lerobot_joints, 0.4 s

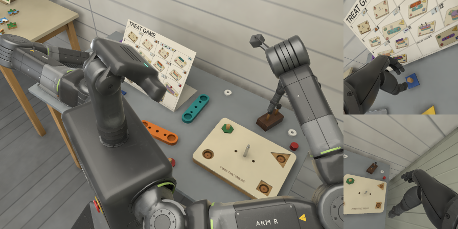R joints 115 34 -73 102 -99 101 -114, 454 -112 459, 0 0 -100, 100 0 0, 96, tips 15 -12 123, 21 106 124, 4 106 125, -13 107 122, -28 104 102. L joints 75 122 -109 118 44 -29 59, 212 587 82, 0 0 -100, -85 -53 0, 31, tips 15 -24 125, 24 -70 126, 6 -70 125, -10 -40 66, -21 -39 60. Torso joints 326. Base. Camera -97 -394 1010, 35 55 -76, 85 -53 1
{"right_j1.pos": 114.9, "right_j2.pos": 34.3, "right_j3.pos": -73.4, "right_j4.pos": 102.4, "right_j5.pos": -98.8, "right_j6.pos": 100.9, "right_j7.pos": -114.2, "right_grip.pos": 100, "right_thumb_x.pos": 14.9, "right_thumb_y.pos": -12.0, "right_thumb_z.pos": 123.1, "right_index_x.pos": 21.1, "right_index_y.pos": 105.6, "right_index_z.pos": 124.2, "right_middle_x.pos": 3.9, "right_middle_y.pos": 106.3, "right_middle_z.pos": 125.3, "right_ring_x.pos": -12.5, "right_ring_y.pos": 106.7, "right_ring_z.pos": 121.6, "right_little_x.pos": -28.1, "right_little_y.pos": 104.4, "right_little_z.pos": 102.2, "left_j1.pos": 74.5, "left_j2.pos": 121.5, "left_j3.pos": -108.6, "left_j4.pos": 118.2, "left_j5.pos": 43.7, "left_j6.pos": -29.2, "left_j7.pos": 58.7, "left_grip.pos": 32, "left_thumb_x.pos": 14.8, "left_thumb_y.pos": -23.8, "left_thumb_z.pos": 124.6, "left_index_x.pos": 23.8, "left_index_y.pos": -69.9, "left_index_z.pos": 125.8, "left_middle_x.pos": 6.1, "left_middle_y.pos": -69.5, "left_middle_z.pos": 125.5, "left_ring_x.pos": -9.7, "left_ring_y.pos": -40.0, "left_ring_z.pos": 65.9, "left_little_x.pos": -21.1, "left_little_y.pos": -38.8, "left_little_z.pos": 59.6, "t1.pos": 326.0, "forward.pos": 0.0, "left.pos": 0.0, "turn_left.pos": 0.0}

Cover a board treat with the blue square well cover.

{"right_j1.pos": 114.9, "right_j2.pos": 34.4, "right_j3.pos": -73.4, "right_j4.pos": 102.4, "right_j5.pos": -98.8, "right_j6.pos": 100.9, "right_j7.pos": -114.2, "right_grip.pos": 100, "right_thumb_x.pos": 14.9, "right_thumb_y.pos": -12.0, "right_thumb_z.pos": 123.1, "right_index_x.pos": 21.1, "right_index_y.pos": 105.6, "right_index_z.pos": 124.3, "right_middle_x.pos": 3.9, "right_middle_y.pos": 106.3, "right_middle_z.pos": 125.3, "right_ring_x.pos": -12.6, "right_ring_y.pos": 106.7, "right_ring_z.pos": 121.6, "right_little_x.pos": -28.2, "right_little_y.pos": 104.3, "right_little_z.pos": 102.2, "left_j1.pos": 81.7, "left_j2.pos": 118.0, "left_j3.pos": -120.1, "left_j4.pos": 114.2, "left_j5.pos": 33.3, "left_j6.pos": -27.4, "left_j7.pos": 66.0, "left_grip.pos": 33, "left_thumb_x.pos": 14.9, "left_thumb_y.pos": -23.9, "left_thumb_z.pos": 124.6, "left_index_x.pos": 23.8, "left_index_y.pos": -69.5, "left_index_z.pos": 125.8, "left_middle_x.pos": 6.1, "left_middle_y.pos": -69.6, "left_middle_z.pos": 125.5, "left_ring_x.pos": -9.8, "left_ring_y.pos": -40.0, "left_ring_z.pos": 65.6, "left_little_x.pos": -21.3, "left_little_y.pos": -39.3, "left_little_z.pos": 59.2, "t1.pos": 326.0, "forward.pos": -0.2, "left.pos": 0.1, "turn_left.pos": 0.0}
